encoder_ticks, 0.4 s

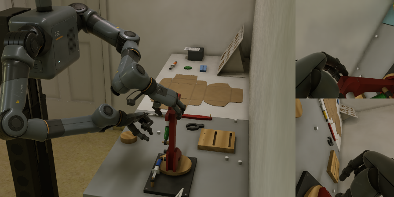R joints 4 45 -54 112 -22 -20 9, 489 -53 141, 70 1 -71, 23 94 24, 13, tips 17 26 123, 25 67 125, 6 44 75, -13 40 67. L joints 76 1 -79 68 31 -100 70, 587 -119 279, 3 49 -87, -100 3 -2, 56, tips 17 -11 124, 27 -83 125, 6 -82 125, -13 -40 67. Torso joints 759. Base. Camera 839 -1366 907, -24 88 -41, 97 25 -1
2095,2559,1432,3322,1799,1825,2154,13,17,26,123,25,67,125,6,44,75,-13,40,67,2916,2056,1152,2817,2400,908,2840,56,17,-11,124,27,-83,125,6,-82,125,-13,-40,67,759,0,0,2048

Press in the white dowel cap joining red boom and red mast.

2095,2559,1432,3322,1799,1825,2154,13,17,26,123,26,67,125,6,44,75,-13,40,67,2912,2059,1150,2820,2398,910,2841,42,17,-17,124,27,-76,125,6,-73,125,-13,-40,66,759,0,0,2048
